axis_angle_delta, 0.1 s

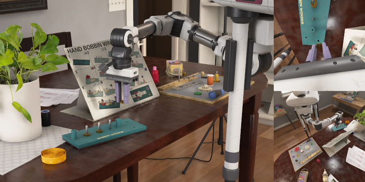R 344 478 105, 1 0 -100, 82 57 1, 21. Base. Camera -1139 999 583, 90 -35 -27, -37 -93 -1

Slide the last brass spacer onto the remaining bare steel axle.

position: -3.0 3.9 -1.2; rotation: 0.51 -0.09 0.86 1.0; gripper: 0.0
base: 0.0 0.0 0.0
